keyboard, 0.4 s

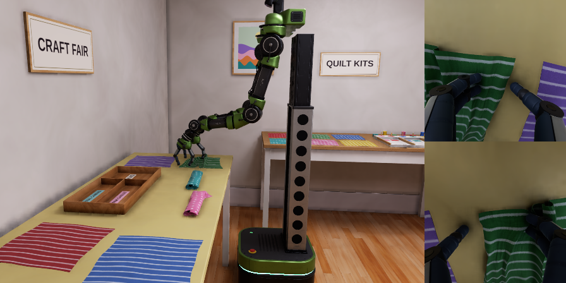R -119 511 2229, 0 100 0, 99 0 -11, 97, tips 0 -55 144, 12 59 144, -12 59 144. L -165 509 2043, 0 100 0, -100 0 3, 49, tips 0 35 145, 12 -31 147, -12 -31 146. Base. Camera 1326, 0 18 98, 100 -1 0

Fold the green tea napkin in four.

R> a4 r1 x13 thumb 0 2 1 index 0 -14 4 middle 0 -10 2 L> a2 thumb 0 -3 0
